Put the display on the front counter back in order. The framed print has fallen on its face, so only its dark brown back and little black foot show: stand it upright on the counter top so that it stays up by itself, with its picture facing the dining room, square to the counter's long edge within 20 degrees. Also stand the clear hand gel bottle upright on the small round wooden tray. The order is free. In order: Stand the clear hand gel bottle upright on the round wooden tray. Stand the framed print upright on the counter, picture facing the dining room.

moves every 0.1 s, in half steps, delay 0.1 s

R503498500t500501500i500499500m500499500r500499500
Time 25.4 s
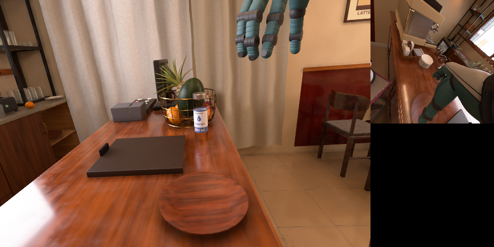C520 R533500330500600500427500432096t515488623i521606624m504606625r487607622e638471321

R499500514500502500500t500505501i500495501m500495500r500495500
R495502536500508500500i500493501
R487504561500514500500t500506501i500494501m500495500r500495500
R483508584500518500500i500497500m500495500r500496500
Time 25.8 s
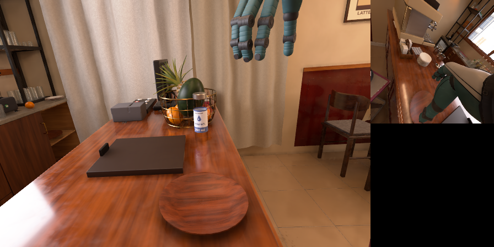C520 R532501335500600500424500435093t515493624i521599625m504602625r488602622e637471322

R480510596501520502500t500509502i500496501m500498501
R479512603501520502500t500501500i500501500m500499500r500498500
R477512602501520502500t500507501i500497501m500498500
R477512602503522500500t500512501i500493501m500496500
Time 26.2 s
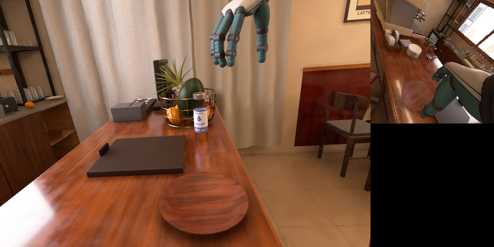C520 R528503354500600499417500445083t515499625i521596626m504599626r488598622e631471328

R477510599503522500500t500516501i500490501m500495500
R477510602500522500500t500492499i500504499m500501500
R479510601500522500500
R479512603503522500500t500487498
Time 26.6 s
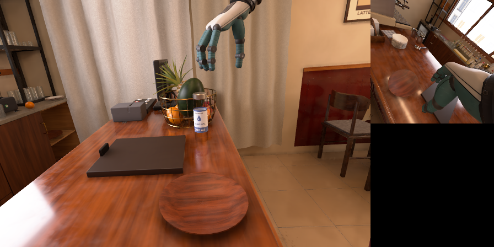C520 R521507379500600499408500461075t515504626i521593626m504596626r488598622e621473336

R477512602503522500500
R477512602501522502500
R479512598501520502500
R479516598501520502500
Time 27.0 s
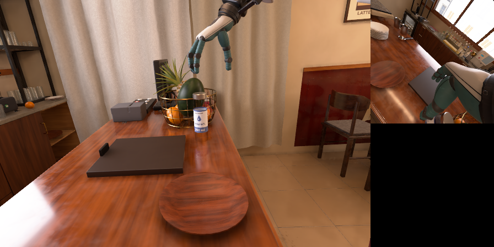C520 R516510402500600499403500477086t515496624i521597626m504597626r488598622e610478346

R478522596503522500500
R479528592503522500500
R481534582501520502500
R484544573500518500500
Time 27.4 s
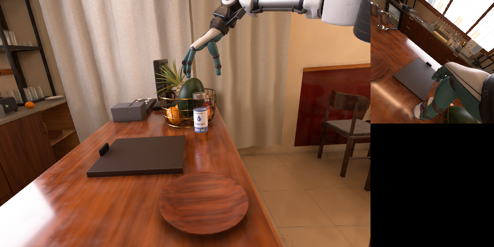C520 R511516423500600500400500493086t515496624i521597626m504597626r488598622e597486355

R489542555502514499500
R495536536503512500500
R500524518
hold
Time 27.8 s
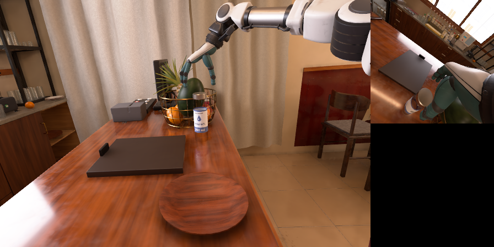C520 R508525433500600500400500503086t515496624i521597626m504597626r488598622e589494360

hold
R502496499
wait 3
R506494500
R507494499
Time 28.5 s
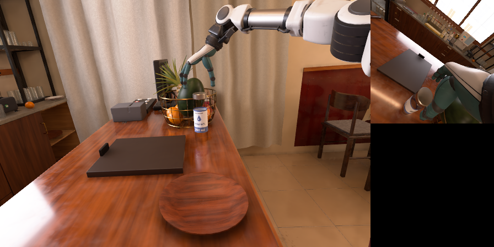C520 R508526434500600501400500503086t515496624i521597626m504597626r488598622e590494360

hold
hold
hold
R505516496t500505500i500496500m500496500r500495500
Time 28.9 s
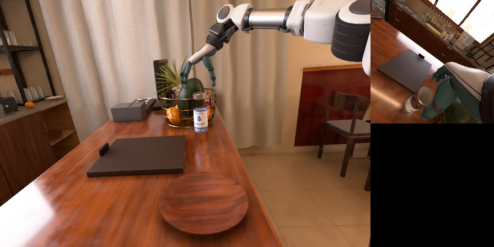C520 R508525434500600501400500503086t515496624i521597626m504597626r488598622e590494360

R509536492
R509548495t500505500i500496500m500496500r500495500
R505552496t500505500i500496500m500495500r500495500
R503546497t500505500m500495500r500495500
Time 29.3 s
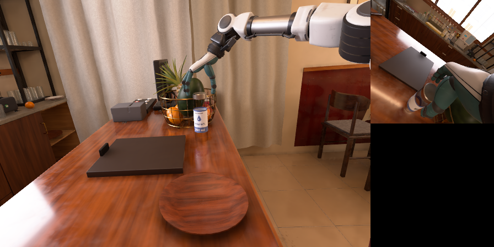C520 R509532433500600501400500503077t515501624i521593626m504594626r488593622e594495361

R504534499t500505500i500496500m500495500r500495500
R503516500t500505500i500496500m500495500r500495500
Rt500505500m500495500r500495500
R502498499t500504500i500496500m500495500r500495500
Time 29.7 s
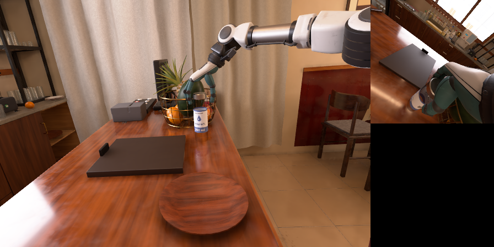C520 R509541433500600501400500503064t515508624i521587626m504586626r488585622e597498362

Rt500504500i500496500m500495500r500495500
Rt500504500i500496500m500495500r500495500
Rt500504500i500496500m500500499r500495500
Rt500504500i500495500m500501500r500495500
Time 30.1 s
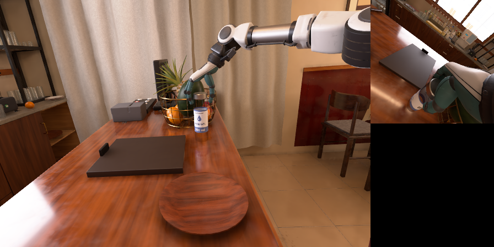C520 R509541433500600501400500503054t515513624i521583626m504581626r488579622e597498362

Rt500504500i500495500r500495500
Rt500504500i500500499r500495500
Rt500504500i500501500r500495500
Ri500496500m500498500r500501500
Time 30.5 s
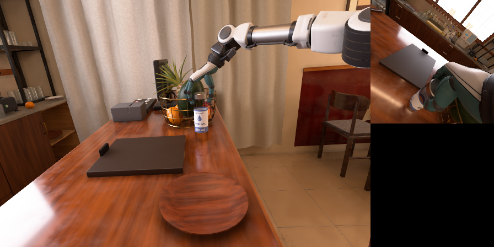C520 R509541433500600501400500503050t515517624i521580625m504582626r488573622e597498362

Rt501511498i500490499m500496499r500503500
Rt501519496i500486498m500494499
Rt501520496m500494499r500500499
Rt501521496i499485498m500492499r500497499
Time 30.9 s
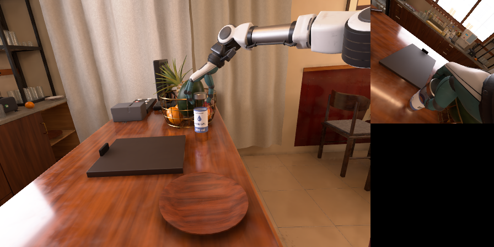C520 R509541433500600501400500503045t515520624i521579625m504580625r488575621e597498362

hold
Rt502520495
R504494499r500498500
R503474497e490488495
R501452492e485478489
R499436474
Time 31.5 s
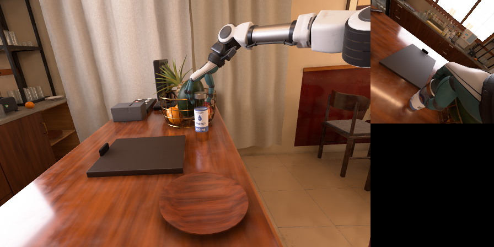C520 R509539433500600500400500503044t515520624i521578626m504580626r488572621e597497361

R500432455
R498450430
R495476412
R494490402498502501500
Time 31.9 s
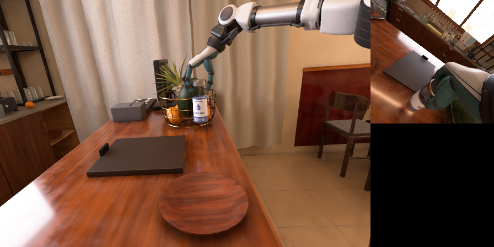C520 R508527423500600501400500503044t515520624i521578626m504580626r488571621e600487355

R494496399
R494498402
R493496400
R494496399
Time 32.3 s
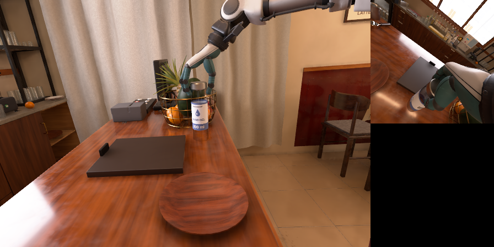C520 R506527401500600500400500504044t515520624i521578626m504580626r488571621e609476344

R496496400
R494496399
R493496400
R494496402
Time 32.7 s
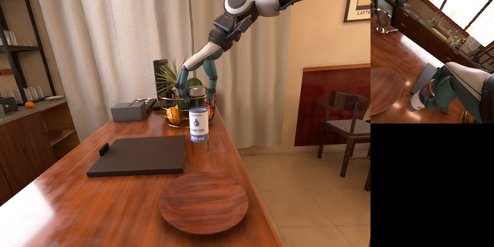C520 R504527378500600500400500504044t516520624i521578626m504579626r488571621e614467332

R494496399
R494496399
R494498405
R495508415
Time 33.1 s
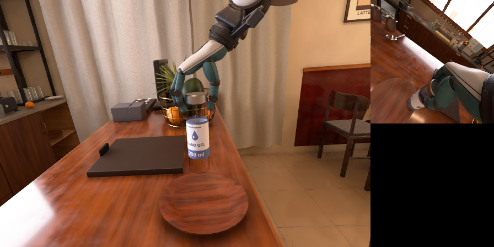C520 R502527356500600500400500504044t516520624i521578626m504580626r488571621e616459320

R497516426
R498524446t500520495
R501524470
R502512487
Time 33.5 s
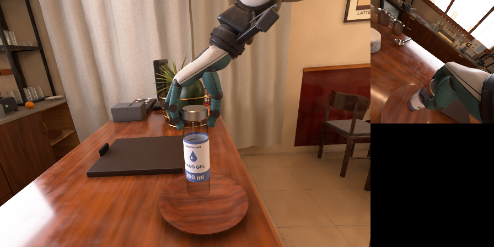C520 R501532340500600500400500504044t515520624i521578626m504579626r488571621e615454312

R503502497
hold
R503494500
hold
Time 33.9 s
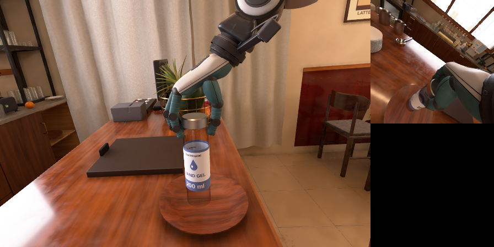C520 R500534339500600500400500504044t515520624i521578626m504580626r488571621e615454312

R503500500
R503506500
R503506500
R503506500
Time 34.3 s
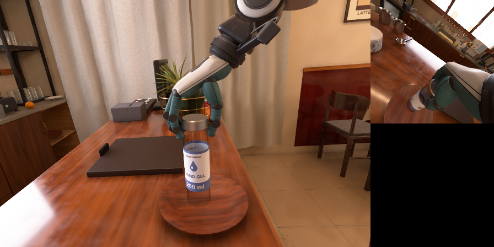C520 R500535339500600500400500504044t515520624i521578626m504580626r488571621e615454312

R503506500
R504506499
R506506500
R503506500
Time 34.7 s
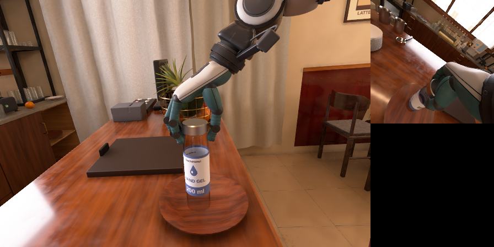C520 R500537339500600500400500504044t515520624i521578626m504580626r488571621e614454313

R503506500
R503506500
R503494500
hold
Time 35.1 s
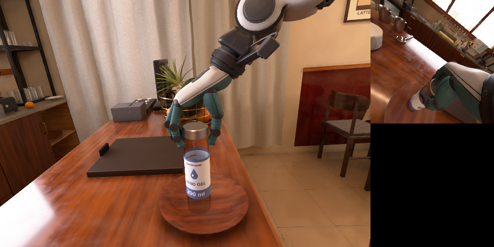C520 R500539339500600500400500504044t515520624i521578626m504579626r488571621e614454313

hold
hold
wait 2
R504494499t501516497i500488498m500495499
Rt500506499i500496499m500498499
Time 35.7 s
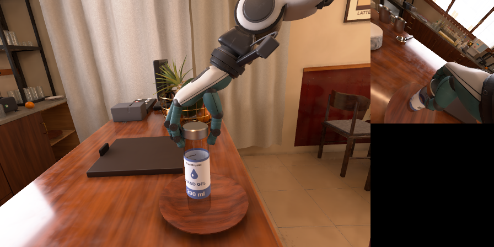C520 R500539339500600500400500504044t515520624i521578626m504579626r488571621e614454313

Rt500499500i500501500m500501500r500501500
R503490500t500497500i500503500m500503500r500503500
R503470500t500496500i500505500m500505500r500506500
R503448500t500487500i500511500m500511500r500515500
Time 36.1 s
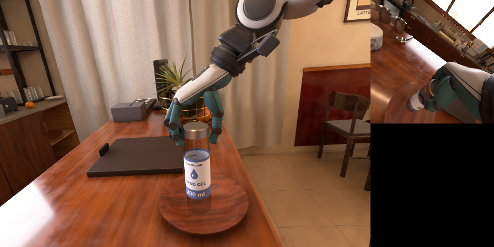C520 R500538339500600500400500504050t515517624i521581626m504582626r488574621e614454313

R504434502t500489500i500509500m500506500
R498424504t500493500i500503500m500502500r500509500
R479436521
R455454539500500503500m500499500
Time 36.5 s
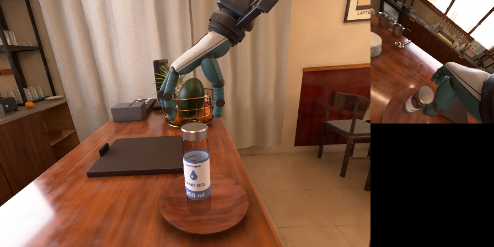C520 R500525339500600500400500504069t515506624i521590626m504589626r488587621e616454310

R438488554500500506500
R430514563501500507500
R427526566501500507500
R425528566501500507500
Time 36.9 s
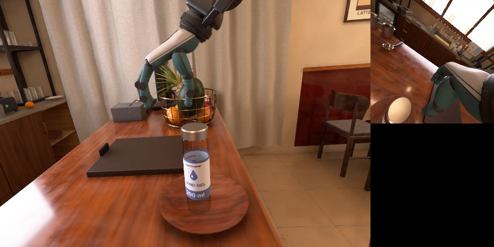C520 R485523352496600500400496504068t515505624i521588626m504588626r488588621e604455319

R423528567502500506500
R424528568502500506500
R426528567501500507500
R426530567501500507500
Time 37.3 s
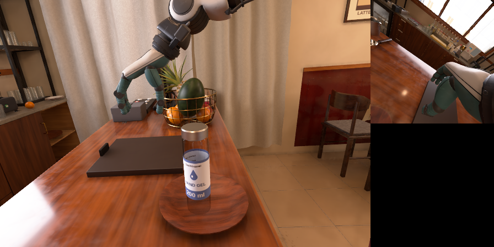C520 R467529367493600500400493503068t515505624i521588626m504588626r488588621e589464334

R425528566501500507500
R423528567501500507500
R424530568502502509500
R426530567502502509500
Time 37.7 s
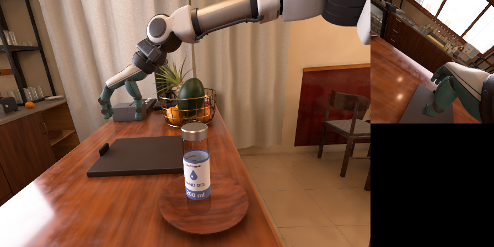C520 R449536382488599500401488503068t515505624i521588626m504588626r488588621e574477347

R430532563501500507500
R430536563501500507500
R436540558
R441546551502500506500
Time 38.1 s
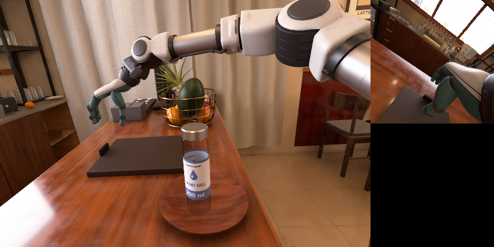C520 R433544396484599500401484504068t515505624i521588626m504588626r488588621e557494355

R449552545502500506500
R459556538500500506500
R473548526501500504500
R483538517
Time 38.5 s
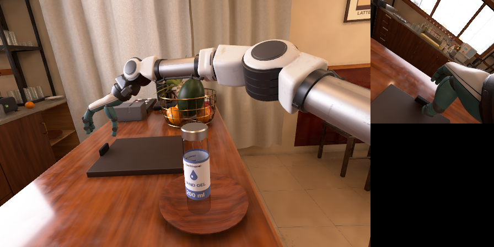C520 R423555404481598500402481503068t515505624i521588626m504588626r488588621e542511358

R495516507
R501504502
hold
hold
R500506497t500506500i500495500m500494500r500494500
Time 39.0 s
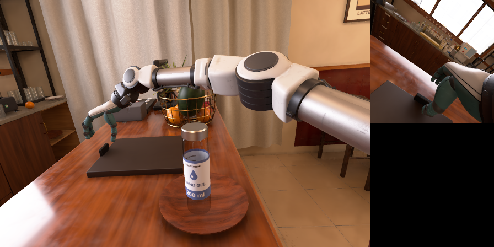C520 R420561407480598501402480503068t515505624i521588626m504588626r488588621e539516358

R499518496t500512500i500489500m500488500r500487500
R500526497t500512500i500489500m500488500r500488500
R503528497t500511500i500488500m500487500r500488500
R504528499t500510500i500487500m500488500r500489500
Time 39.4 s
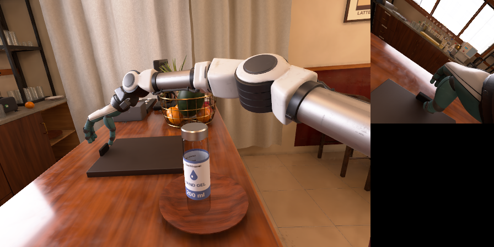C520 R419565406480598501402480503048t515515624i521579626m504578626r488577621e539517358

R504524499t500509500i500494500m500494500r500496500
R506514500t500503500i500494500m500496500r500496500
R510500499t500504500
R518494500t501504499i500495499m500497499
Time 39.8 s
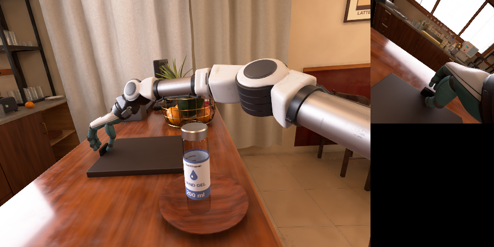C520 R419570406480598501402480503028t515525625i521568626m504568626r487569621e540520359

R528494499t500503500i500499500m500499500
R541496499t500501500
R557498498
R571496499i500499499m500499499
